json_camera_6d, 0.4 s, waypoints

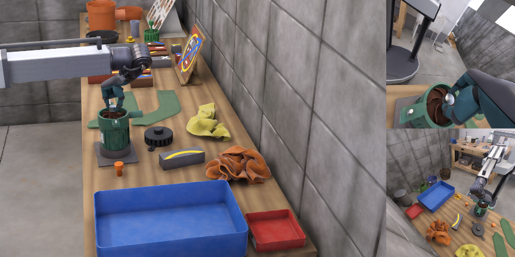R -277 -74 1886, -2 89 46, -86 -25 44, 4, tips 15 30 121, 16 66 123, 7 32 71, -7 28 65, -17 31 57. Base. Camera 990, 1 -89 -46
{"arm": {"position": [-0.277, -0.074, 1.886], "rotation": [-0.503, 0.392, -0.771, -0.864, -0.247, 0.438], "gripper": 0.004, "thumb": [0.015, 0.030, 0.121], "index": [0.016, 0.066, 0.123], "middle": [0.007, 0.032, 0.071], "ring": [-0.007, 0.028, 0.065], "little": [-0.017, 0.031, 0.057]}, "base": [0.000, 0.000, 0.000]}

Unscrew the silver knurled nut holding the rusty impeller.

{"arm": {"position": [-0.277, -0.075, 1.886], "rotation": [-0.757, 0.290, -0.585, -0.653, -0.360, 0.667], "gripper": 0.007, "thumb": [0.015, 0.028, 0.121], "index": [0.016, 0.068, 0.123], "middle": [0.007, 0.032, 0.071], "ring": [-0.008, 0.028, 0.064], "little": [-0.016, 0.031, 0.057]}, "base": [0.000, 0.000, 0.000]}
